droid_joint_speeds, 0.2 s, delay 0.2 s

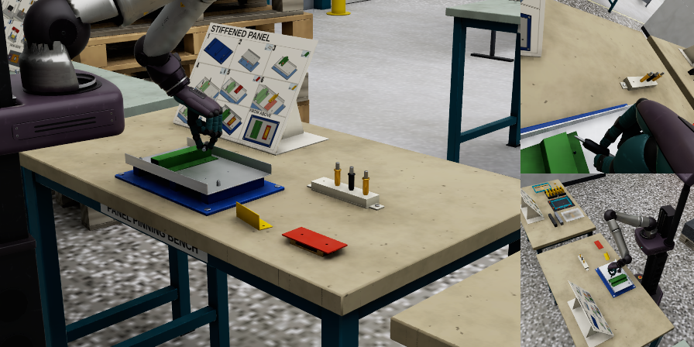R joints 8 70 54 117 71 -79 -30, 430 168 88, -2 3 -100, 79 -62 -3, 2, tips 15 34 125, 16 58 126, 6 44 72, -10 40 64, -22 39 58. Torso joints 851. Camera -415 -1499 653, 48 81 -32, 86 -51 -2

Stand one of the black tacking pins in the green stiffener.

[0.69, -0.25, -0.20, 0.32, -0.68, 0.63, -0.56, 1.00, 0.000, 0.000, 0.000, 0.000, 0.000, 0.000, 0.000, 0.000, 0.000, 0.000, 0.000, 0.000, 0.000, 0.000, 0.000, 0.002]
